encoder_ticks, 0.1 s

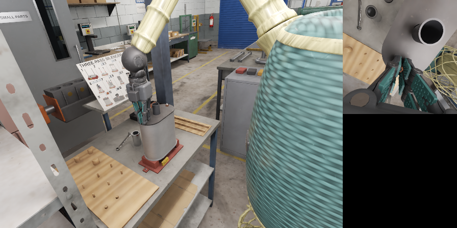R joints 149 20 24 126 -47 -40 144, 581 -138 260, 0 1 -100, -100 4 0, 8. Torso joints 749. Base. Camera 240 414 627, 32 -81 -49, -94 -33 -7
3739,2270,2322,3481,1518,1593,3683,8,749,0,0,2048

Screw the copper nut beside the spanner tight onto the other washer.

3744,2260,2316,3480,1534,1595,3710,0,749,0,0,2048
